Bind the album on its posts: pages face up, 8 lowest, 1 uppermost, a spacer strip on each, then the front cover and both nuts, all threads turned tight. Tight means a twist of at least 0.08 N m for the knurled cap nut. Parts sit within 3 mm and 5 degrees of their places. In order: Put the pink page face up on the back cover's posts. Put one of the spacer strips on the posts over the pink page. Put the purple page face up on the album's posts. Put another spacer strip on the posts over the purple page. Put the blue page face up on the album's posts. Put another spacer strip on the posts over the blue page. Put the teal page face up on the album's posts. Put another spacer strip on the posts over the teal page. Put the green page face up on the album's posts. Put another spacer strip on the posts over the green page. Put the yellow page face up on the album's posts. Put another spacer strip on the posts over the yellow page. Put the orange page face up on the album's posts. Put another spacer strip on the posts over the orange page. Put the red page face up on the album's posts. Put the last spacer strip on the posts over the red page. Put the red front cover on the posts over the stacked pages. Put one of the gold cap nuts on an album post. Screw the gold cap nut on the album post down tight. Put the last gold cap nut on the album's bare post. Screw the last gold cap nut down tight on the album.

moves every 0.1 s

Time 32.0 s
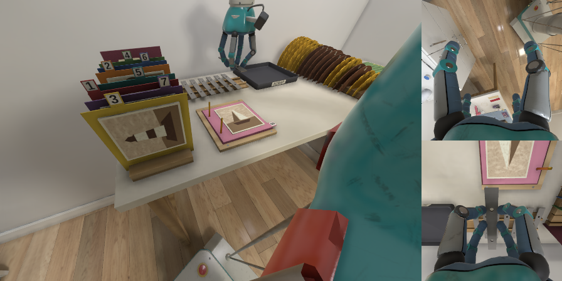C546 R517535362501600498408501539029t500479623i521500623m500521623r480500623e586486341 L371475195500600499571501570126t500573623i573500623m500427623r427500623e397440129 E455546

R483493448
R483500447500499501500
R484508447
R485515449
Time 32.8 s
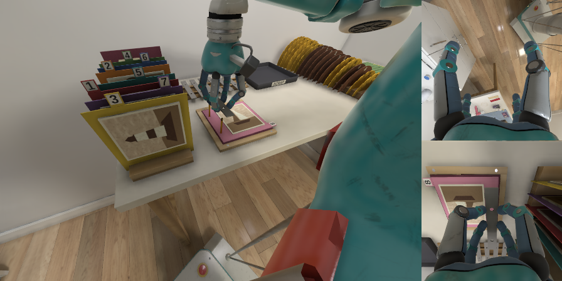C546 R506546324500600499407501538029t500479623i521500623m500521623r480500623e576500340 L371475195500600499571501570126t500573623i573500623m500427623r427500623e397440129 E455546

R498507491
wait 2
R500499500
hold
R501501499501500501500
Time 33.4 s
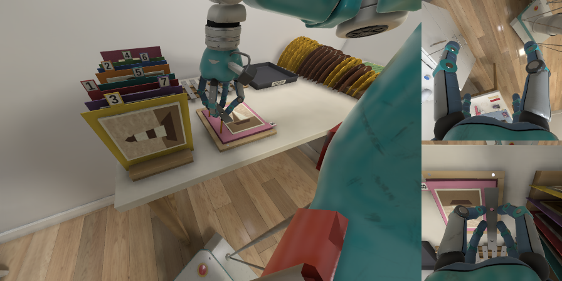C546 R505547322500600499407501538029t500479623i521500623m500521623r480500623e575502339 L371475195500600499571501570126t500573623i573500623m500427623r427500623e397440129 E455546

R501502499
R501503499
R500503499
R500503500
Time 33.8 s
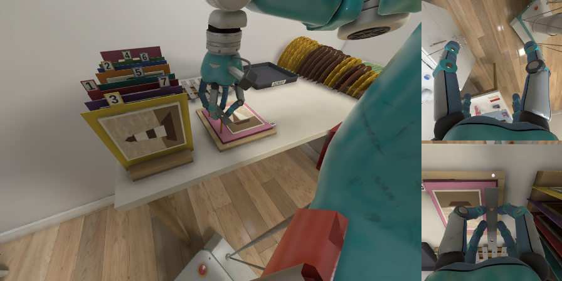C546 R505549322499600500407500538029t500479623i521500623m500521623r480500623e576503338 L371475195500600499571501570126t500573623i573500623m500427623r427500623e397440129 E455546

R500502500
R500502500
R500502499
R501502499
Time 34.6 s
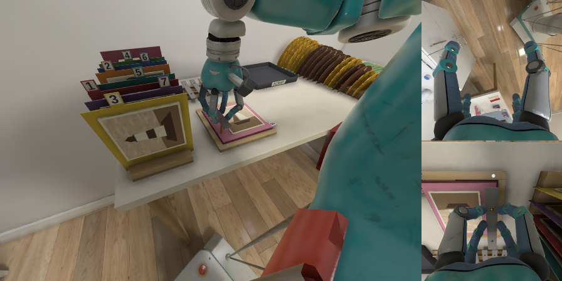C546 R505551322499600500408500538029t500479623i521500623m500521623r480500623e576504338 L371475195500600499571501570126t500573623i573500623m500427623r427500623e397440129 E455546

hold
R500499499
R499499499
R499500500
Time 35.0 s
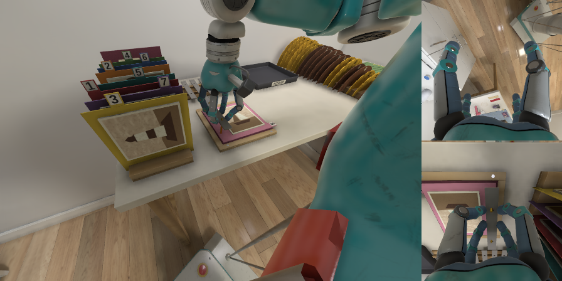C546 R505552322500600500408500538029t500479623i521500623m500521623r480500623e576504338 L371475195500600499571501570126t500573623i573500623m500427623r427500623e397440129 E455546

hold
R500499501
hold
R501500500
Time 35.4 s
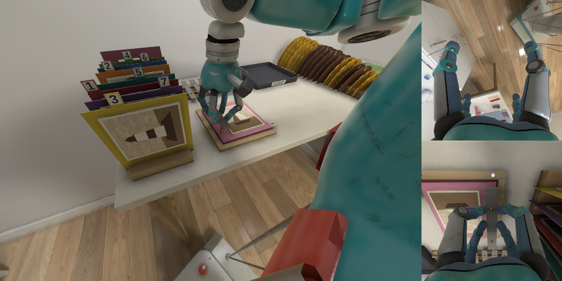C546 R505552322499600500408500538029t500479623i521500623m500521623r480500623e576504338 L371475195500600499571501570126t500573623i573500623m500427623r427500623e397440129 E455546

R501501499
hold
hold
hold
R500504499
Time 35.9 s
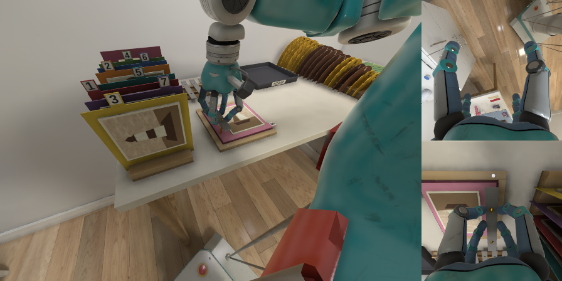C546 R505552322499600500408499538029t500479623i521500623m500521623r480500623e576504338 L371475195500600499571501570126t500573623i573500623m500427623r427500623e397440129 E455546

R500510499499501499500
R501512500m501496499
R501513500499500499500m500495498
R501515500i497500499r505500498
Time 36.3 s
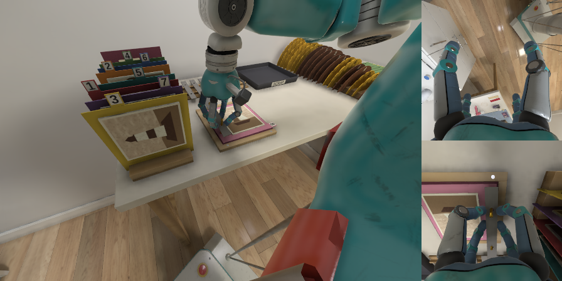C546 R505556322500600499408501539028t500479622i520500622m500521622r481500623e576506337 L371475195500600499571501570126t500573623i573500623m500427623r427500623e397440129 E455546

R501513500499500500500
R500505500499500500500t500502499i497500499m500498499r502500499
Rt500502500m500498500
Rt500498501i502500501m500503502r498500501
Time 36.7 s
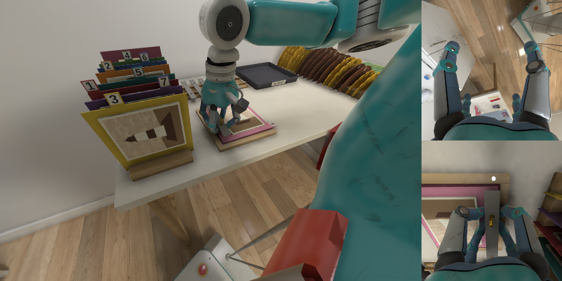C546 R505561322501600497408502538021t500482621i516500621m500516620r485500621e576508336 L371475195500600499571501570126t500573623i573500623m500427623r427500623e397440129 E455546

Rt500501500i498500500m500499500r501500500
Rt500498501i504500502m500504502r495500502
Rt500492501i510500502m500509502r489500502
R500498501t500490501i512500502m500511502r487500502
R499498503
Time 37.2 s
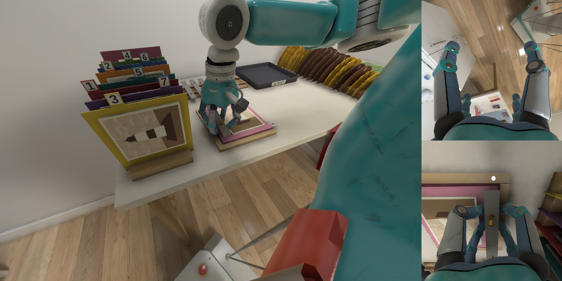C546 R505560322501600497408502538035t500476623i523500623m500523623r477500623e576508336 L371475195500600499571501570126t500573623i573500623m500427623r427500623e397440129 E455546

R498498505501500500500
R498497506r498500500
R498497506502500500500
R497496506503500501500
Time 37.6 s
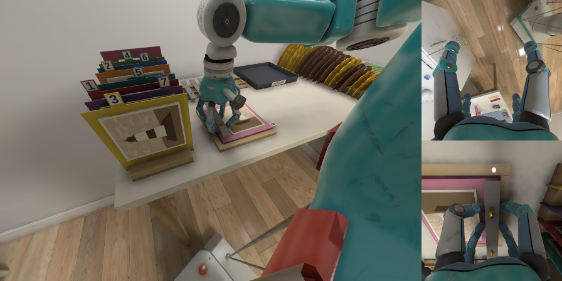C546 R504560325501600499408501539042t500472623i528500623m500528623r472500623e575507336 L371475195500600499571501570126t500573623i573500623m500427623r427500623e397440129 E455546

R497494507504500501500
R497492508506500501500
R497490507507500501500
R497490507507500502500
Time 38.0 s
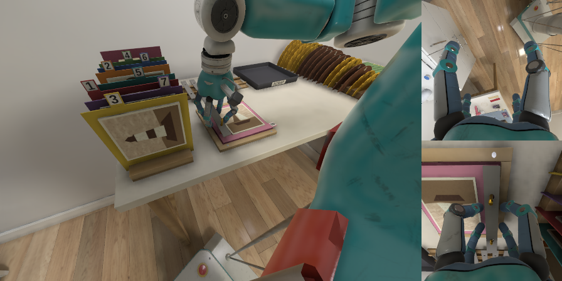C546 R502557328499600507408497539042t500472623i528500623m500528623r472500623e574506337 L371475195500600499571501570126t500573623i573500623m500427623r427500623e397440129 E455546

R497490506506500502500
R498491504506500501500
R499492503506500501500
R499495502504500501500
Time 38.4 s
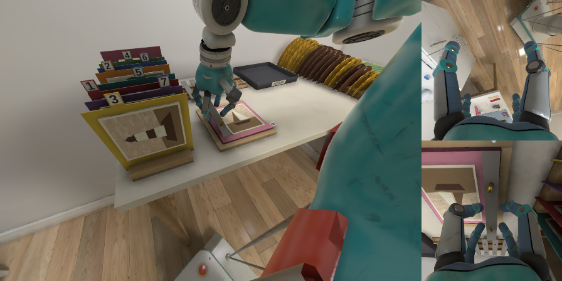C546 R501554331497599516408491538042t500472623i528500623m500528623r472500623e573504338 L371475195500600499571501570126t500573623i573500623m500427623r427500623e397440129 E455546

R500497501502500500500
hold
hold
Rt500501500i498500500m500498500r502500500
Rt500504500i494500500m500494500r505500500
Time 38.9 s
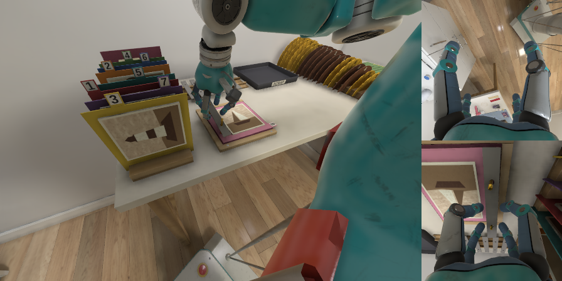C546 R501553331497598518408491538041t500473623i527500623m500527623r473500623e573504339 L371475195500600499571501570126t500573623i573500623m500427623r427500623e397440129 E455546

hold
Rt500504500i494500500m500494500r505500500
Rt500504501r505500500
Rt500501500i498500499m500498499r502500499
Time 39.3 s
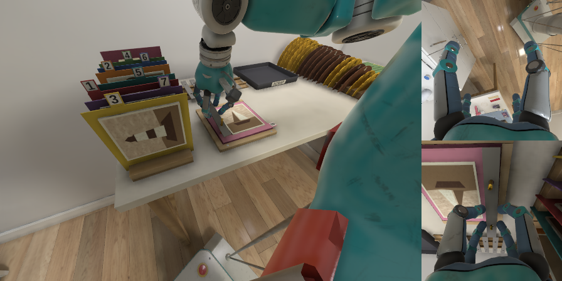C546 R501553331497598518408491538031t500477624i522500624m500522624r478500624e573504339 L371475195500600499571501570126t500573623i573500623m500427623r427500623e397440129 E455546

Rt500503498i493500497m500493497r506500497
Rt500503498r506500497
hold
Rt500502499i495500498m500495498r506500498
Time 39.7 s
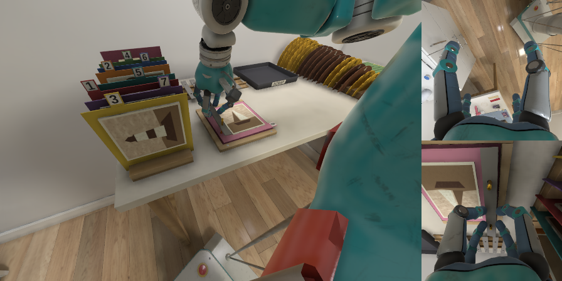C546 R501553331497598518408491538025t500480622i519500622m500518622r479500622e573504338 L371475195500600499571501570126t500573623i573500623m500427623r427500623e397440129 E455546

hold
Rt500501500
hold
hold
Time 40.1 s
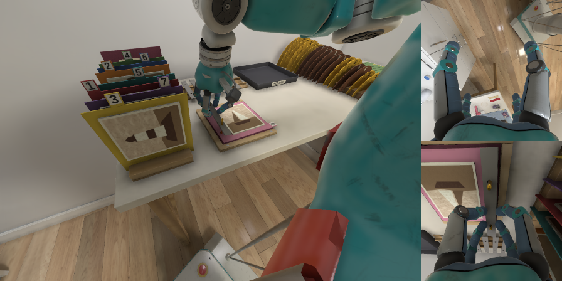C546 R501553331497598518408491538024t500481622i518500622m500518622r479500623e573504338 L371475195500600499571501570126t500573623i573500623m500427623r427500623e397440129 E455546

R501500500498499501500
R501501501496499502500
R501502501495500501500
R500502501495500499500
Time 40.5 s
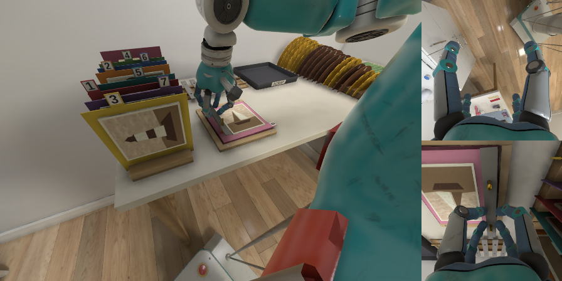C546 R501554331496599512408492538024t500481622i518500622m500518622r479500623e575504338 L371475195500600499571501570126t500573623i573500623m500427623r427500623e397440129 E455546

R499502501495500498500
R499502500494500497500
R499503500495500497500
R500503501495500497500
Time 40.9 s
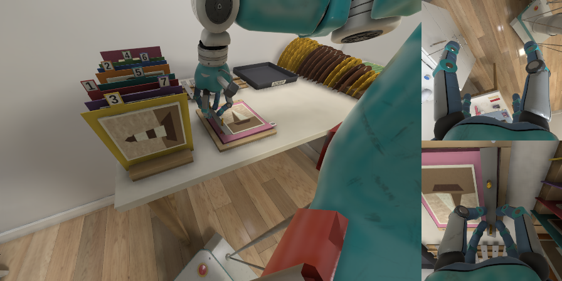C546 R501556331500600504408499539024t500480622i518500622m500518622r479500623e573504338 L371475195500600499571501570126t500573623i573500623m500427623r427500623e397440129 E455546

R500502500
hold
R500499500500499500500
hold
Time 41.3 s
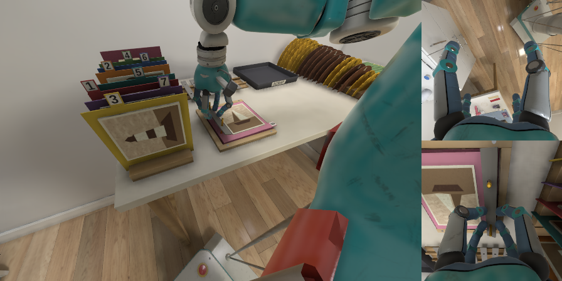C546 R501556332501600502408501538024t500481622i518500622m500518622r479500623e572504339 L371475195500600499571501570126t500573623i573500623m500427623r427500623e397440129 E455546

hold
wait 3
R501500500
hold
hold
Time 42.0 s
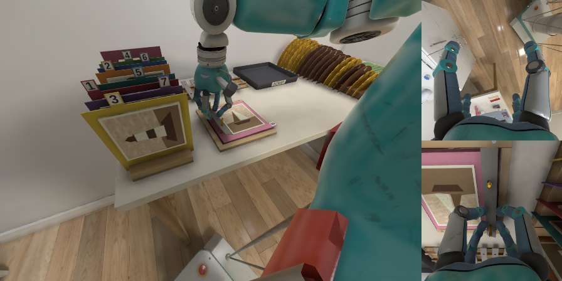C546 R501556332501600502408500538024t500481622i518500622m500518622r479500623e572505339 L371475195500600499571501570126t500573623i573500623m500427623r427500623e397440129 E455546

hold
R501500500
R500502500
R500504500
R501505500
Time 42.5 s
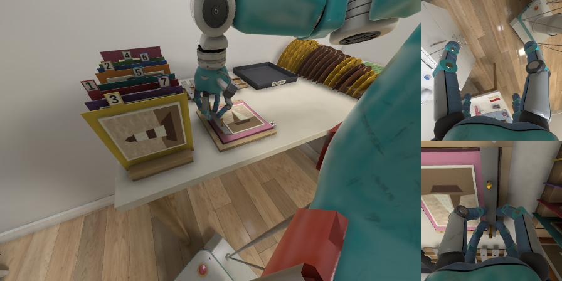C546 R501558332501600502408501538024t500481622i518500622m500518622r479500623e572505338 L371475195500600499571501570126t500573623i573500623m500427623r427500623e397440129 E455546

R500505500
R500504500
R500503500
R500503500
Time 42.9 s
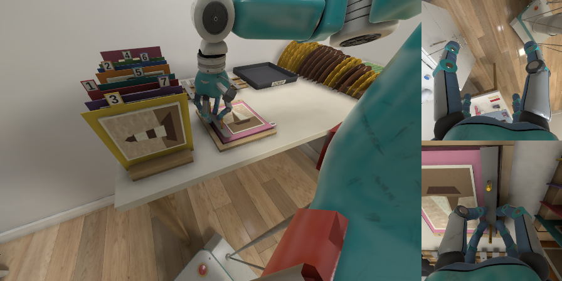C546 R501560332501600502408501538024t500481622i518500622m500518622r479500623e572506338 L371475195500600499571501570126t500573623i573500623m500427623r427500623e397440129 E455546

R500502500
hold
hold
hold
R501498500t500499500i498500499m500498499r504500498
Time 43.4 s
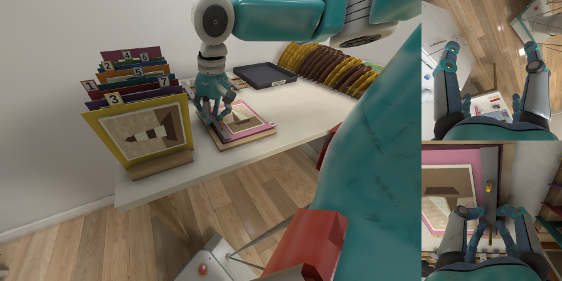C546 R501560332501600502408501538024t500481622i518500622m500518622r479500623e572506338 L371475195500600499571501570126t500573623i573500623m500427623r427500623e397440129 E455546

Rt500495501i504500501m500504501r498500500
R500498500t500491501i510500501m500510501r493500500
Rt500491501i510500501m500511501r492500500
R500498499i508500501r493500501
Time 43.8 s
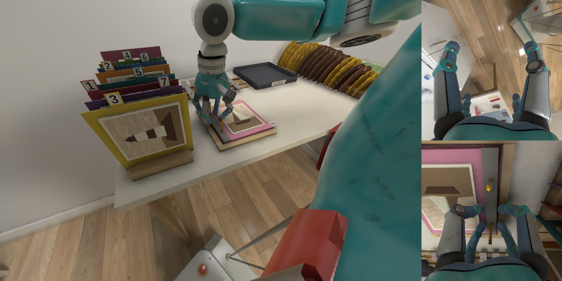C546 R501560332501600502408501538039t500473623i525500623m500525623r475500623e572506338 L371475195500600499571501570126t500573623i573500623m500427623r427500623e397440129 E455546

hold
hold
R501487500t500503500i498500500m500498500r502500500
R500474499t500503499i494500498m500495499r506500498
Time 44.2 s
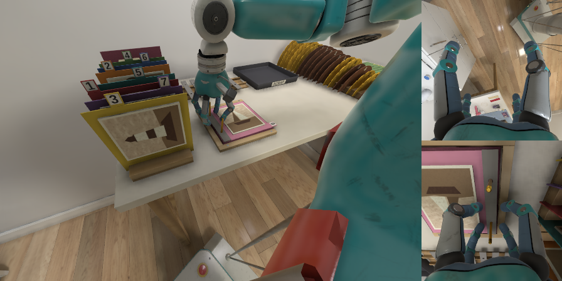C546 R501558332501600502407501538045t500471623i529500623m500529623r471500623e572505338 L371475195500600499571501570126t500573623i573500623m500427623r427500623e397440129 E455546

R498460498t500502500i498500500m500498500r502500500
R496450496499501500500t500502500i496500499m500496499r505500499e491474514
R492446491t500500501i501500501m500500501r499500501e485464518
R487445486499500500500t500502499i496500499m500496499r504500499e478455519
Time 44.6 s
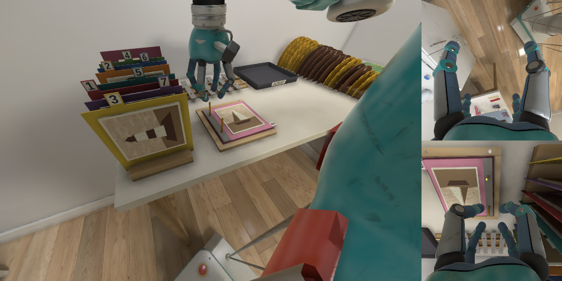C546 R500541330501600501408500539039t500474623i525500623m500526622r475500623e569494344 L371475195500600499571501570126t500573623i573500623m500427623r427500623e397440129 E455546

R483447481t500500501i502500501m500501501r498500501e473454517
R479450478r498500500e468457513
R474456474500500501500t500499501e462461508
R470463469500500502500e455467502
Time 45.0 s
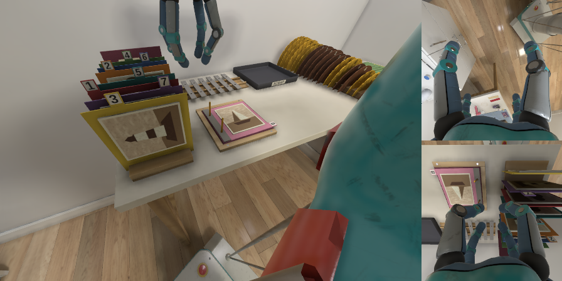C546 R490517320500600501408500538039t500474624i526500623m500526623r474500623e554475350 L371475195500600499571501570126t500573623i573500623m500427623r427500623e397440129 E455546

R467477466e453478498
R467492466500500501500e452492493
R476505474
R486512484501500500500
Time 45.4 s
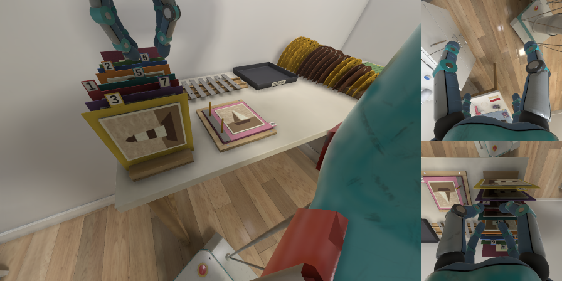C546 R477512308499600502408499538039t500474624i526500623m500526623r473500623e535470348 L371475195500600499571501570126t500573623i573500623m500427623r427500623e397440129 E455546

R495510493
R499503498
hold
hold
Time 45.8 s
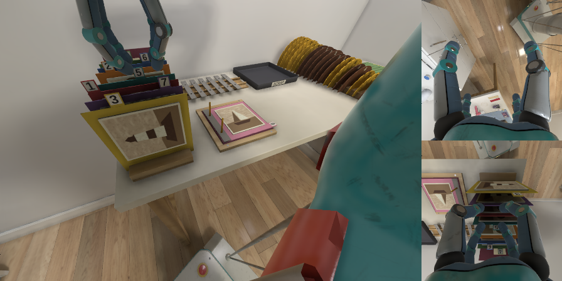C546 R475515305500600502408499538039t500474624i526500623m500526623r473500623e533472347 L371475195500600499571501570126t500573623i573500623m500427623r427500623e397440129 E455546

R500505500t500506500i494500500m500495500r504500501
R500513500
R500517500t500506500i494500500m500494500r505500500
R500518499499499501500t500506500i494500500m500494500r506500500
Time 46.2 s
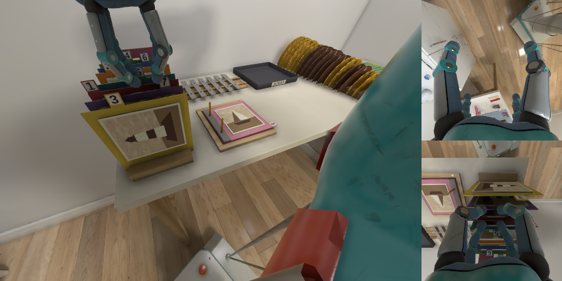C546 R475521305499600502408499538028t500480624i521500624m500521623r477500624e533475346 L371475195500600499571501570126t500573623i573500623m500427623r427500623e397440129 E455546

R500517499t500506500i494500500m500494500r506500500
R500514500500500500500t500506500i494500500m500494500r506500500
R500509499t500506499i494500499m500494499r506500499
R501505499t500506499i494500499m500494499r506500499
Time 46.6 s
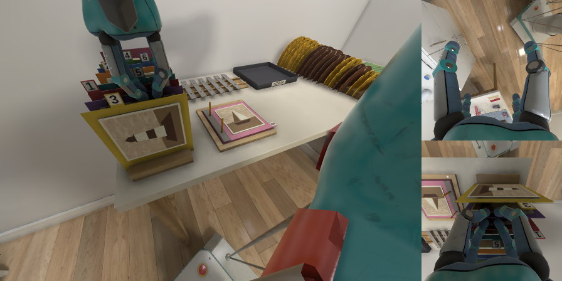C546 R474527305499600501407499538014t500487623i514500623m500514623r484500623e534479346 L371475195500600499571501570126t500573623i573500623m500427623r427500623e397440129 E455546

R501502500t500506500i494500500m500494500r506500500
R501500500i495500500r505500500
Rt500505500i495500500m500495500r505500500
Rt500501500i494500500m500499500r506500500
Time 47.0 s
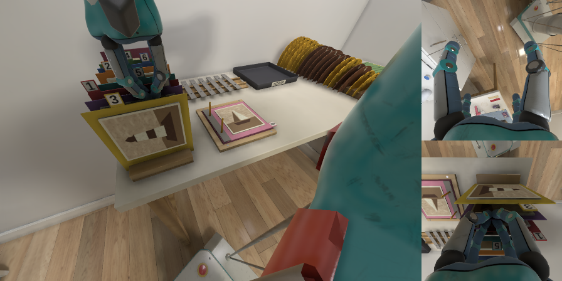C546 R474528305499600501407499538005t500492624i509500624m500510624r489500624e534479346 L371475195500600499571501570126t500573623i573500623m500427623r427500623e397440129 E455546

Rt500501499i497500499m500498499r502500499
Rt500513492i482500488m500481488r518500489
Rt500524482i468500472m500467473r532500473
Rt500530474i460500457m500461460r538500460
R500497500m500462461r537500462
R500487500m500462460r537500461
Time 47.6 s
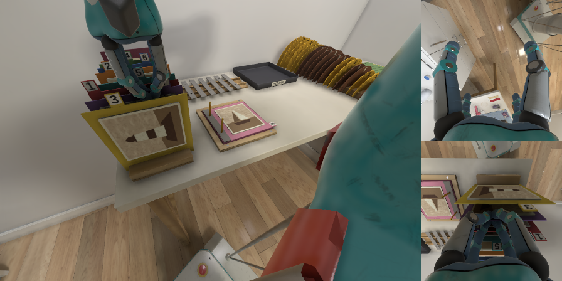C546 R475528305499600501407499538002t500493623i508500624m500508623r492500623e534479346 L371475195500600499571501570126t500573623i573500623m500427623r427500623e397440129 E455546

R501474500i461500458
R507461501500500501500
R514453503499500501500
R522449505498501502500
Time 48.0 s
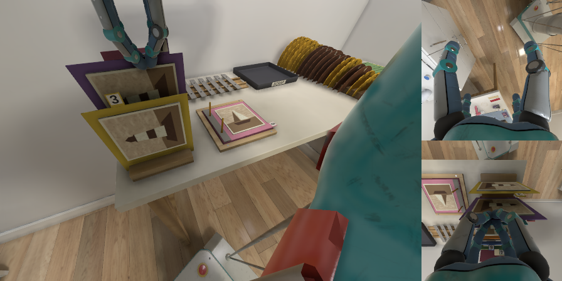C546 R476515305499600500407498538002t500493623i508500624m500508622r492500622e536471348 L371475195500600499571501570126t500573623i573500623m500427623r427500623e397440129 E455546

R528449507496502502500
R532451511494503502500
R533455515492504503500
R532467522487508505500
